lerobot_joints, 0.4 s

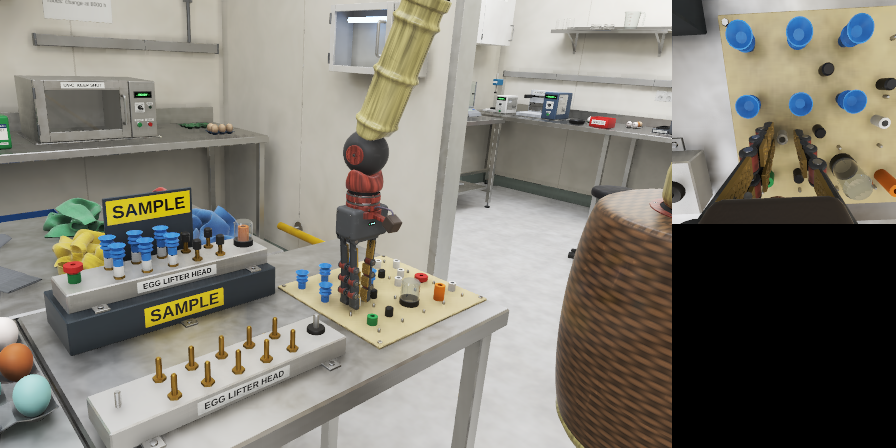R joints -20 37 39 85 1 20 15, 540 185 881, -1 0 -100, 7 -100 0, 28. Torso joints 411. Base. Camera -159 793 1319, 75 -59 -31, -60 -80 5
{"j1.pos": -19.8, "j2.pos": 36.7, "j3.pos": 38.6, "j4.pos": 85.1, "j5.pos": 0.6, "j6.pos": 19.9, "j7.pos": 15.4, "grip.pos": 21, "t1.pos": 410.7, "forward.pos": 0.0, "left.pos": 0.0, "turn_left.pos": 0.0}

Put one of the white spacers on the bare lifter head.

{"j1.pos": -19.9, "j2.pos": 36.8, "j3.pos": 38.6, "j4.pos": 85.1, "j5.pos": 0.5, "j6.pos": 19.9, "j7.pos": 15.6, "grip.pos": 0, "t1.pos": 410.7, "forward.pos": 0.0, "left.pos": 0.1, "turn_left.pos": 0.0}
